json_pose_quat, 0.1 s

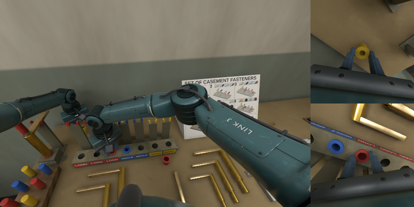R 441 126 57, 0 0 -100, -55 84 0, 35. L 620 295 42, 6 2 -100, -50 87 -1, 34. Base. Camera 113 -14 571, 76 -12 -64, -16 -99 0
{"right": {"position": [0.441, 0.126, 0.057], "rotation": [0.002, 0.286, -0.958, 0.000], "gripper": 0.035}, "left": {"position": [0.620, 0.295, 0.042], "rotation": [0.033, -0.257, 0.966, 0.003], "gripper": 0.034}, "base": [0.000, 0.000, 0.000]}

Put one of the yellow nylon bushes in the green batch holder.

{"right": {"position": [0.441, 0.126, 0.060], "gripper": 0.051}, "left": {"position": [0.620, 0.295, 0.051], "gripper": 0.001}}
